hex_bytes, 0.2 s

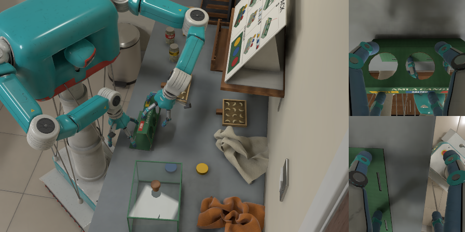R -194 1415 1095, 20 98 -3, -57 14 81, 126, tips 0 -71 124, 72 0 123, 0 72 123, -71 0 124. L -68 1320 1133, -41 91 8, 51 29 -81, 106, tips 0 60 123, 59 0 123, 0 -60 123, -60 0 123. Base. Camera 1419, 0 76 64, 100 0 0

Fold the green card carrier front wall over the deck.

87587580C83F7A680000080080080080080080080080080080080080080080080080080080029C800800800800800800800800800800800800800800800
